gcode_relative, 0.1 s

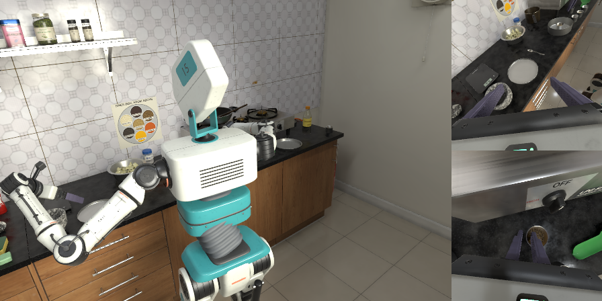R 681 -380 41, 38 -10 -92, -26 -97 0, 23. L 333 528 231, 60 -42 -68, -63 -78 -8, 128. Base. Camera -905 376 849, 83 -39 -40, -45 -89 -6

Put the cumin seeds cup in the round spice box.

T1 G91 G1 X0.1 Y-0.8 Z-0.3
